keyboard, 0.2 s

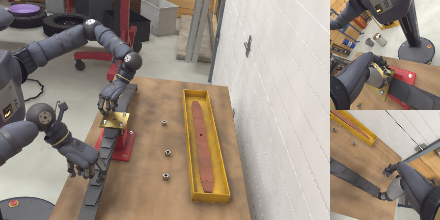R -169 691 716, 0 100 0, 99 0 -10, 61, tips 15 9 125, 24 85 126, 6 85 126, -10 40 66, -22 39 60. L -164 746 1152, 1 100 0, 74 -1 67, 27, tips 16 -26 124, 24 -68 125, 6 -67 126, -10 -40 66, -21 -39 59. Base. Camera 892, 5 53 85, 100 -8 0

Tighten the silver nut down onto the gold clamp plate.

L> x1
